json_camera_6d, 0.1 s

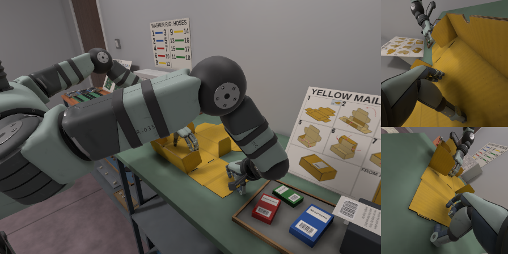R 141 187 690, 1 83 55, -32 -52 79, 31, tips 13 9 91, 13 69 92, 5 37 63, -8 34 55. L -25 89 909, 13 90 42, -78 -17 61, 81, tips 12 15 101, 17 -89 104, 3 -89 105, -10 -90 102. Base. Camera 1317, -6 -91 -41
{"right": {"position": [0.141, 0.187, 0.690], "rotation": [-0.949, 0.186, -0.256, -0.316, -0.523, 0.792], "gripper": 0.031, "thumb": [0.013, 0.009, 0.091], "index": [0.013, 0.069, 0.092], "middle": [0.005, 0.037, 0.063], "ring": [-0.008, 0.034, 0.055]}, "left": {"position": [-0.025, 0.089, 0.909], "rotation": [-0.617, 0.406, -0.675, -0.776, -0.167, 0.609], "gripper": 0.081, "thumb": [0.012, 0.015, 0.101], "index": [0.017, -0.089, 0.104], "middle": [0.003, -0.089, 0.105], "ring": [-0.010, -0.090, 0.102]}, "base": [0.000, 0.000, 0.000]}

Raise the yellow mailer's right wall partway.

{"right": {"position": [0.139, 0.186, 0.695], "rotation": [-0.949, 0.184, -0.257, -0.316, -0.523, 0.792], "gripper": 0.031, "thumb": [0.013, 0.010, 0.091], "index": [0.013, 0.069, 0.092], "middle": [0.004, 0.037, 0.062], "ring": [-0.008, 0.034, 0.055]}, "left": {"position": [-0.029, 0.108, 0.916], "rotation": [-0.625, 0.384, -0.679, -0.772, -0.179, 0.610], "gripper": 0.076, "thumb": [0.010, 0.000, 0.105], "index": [0.017, -0.089, 0.104], "middle": [0.005, -0.083, 0.108], "ring": [-0.010, -0.091, 0.102]}, "base": [0.000, 0.000, 0.000]}
